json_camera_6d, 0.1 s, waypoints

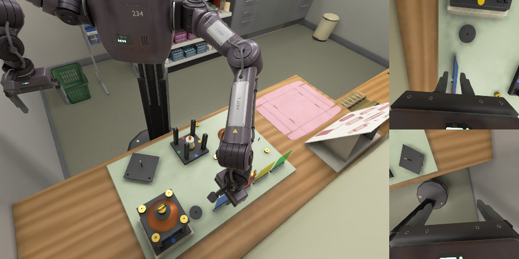R -492 -82 664, -6 63 78, -92 26 -28, 110. L 113 249 735, -6 62 78, -54 -68 50, 28. Base. Camera 818, 6 -62 -78
{"right": {"position": [-0.492, -0.082, 0.664], "rotation": [0.379, 0.734, -0.563, -0.924, 0.263, -0.279], "gripper": 0.110}, "left": {"position": [0.113, 0.249, 0.735], "rotation": [-0.840, 0.393, -0.374, -0.539, -0.677, 0.500], "gripper": 0.028}, "base": [0.000, 0.000, 0.000]}

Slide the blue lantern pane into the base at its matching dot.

{"right": {"position": [-0.492, -0.082, 0.664], "rotation": [0.378, 0.739, -0.558, -0.924, 0.264, -0.276], "gripper": 0.110}, "left": {"position": [0.113, 0.249, 0.736], "rotation": [-0.847, 0.382, -0.370, -0.528, -0.682, 0.505], "gripper": 0.002}, "base": [0.000, 0.000, 0.000]}
